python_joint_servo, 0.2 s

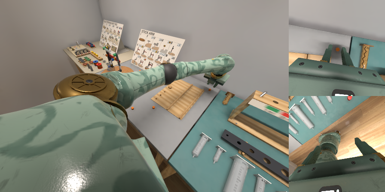R joints 126 58 -76 135 -106 131 -146, 347 -223 254, 0 0 -100, 0 -100 0, 110. L joints 87 27 -60 47 70 -82 -123, 775 349 54, 47 16 -87, 29 -96 -2, 30. Torso joints 204. Base. Head 66 46. Camera 161 73 457, 28 64 -72, 91 -41 0
right.servo_j([2.206, 1.014, -1.322, 2.348, -1.845, 2.290, -2.546])
right.gripper.move(0.110)
left.servo_j([1.520, 0.475, -1.054, 0.816, 1.230, -1.435, -2.141])
left.gripper.move(0.030)
torso.move(0.204)
base.move(0.000, 0.000, 0.000)
head.move(1.151, 0.800)

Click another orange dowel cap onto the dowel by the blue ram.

right.servo_j([2.205, 1.015, -1.322, 2.348, -1.844, 2.290, -2.546])
left.servo_j([1.518, 0.460, -1.047, 0.784, 1.236, -1.398, -2.196])
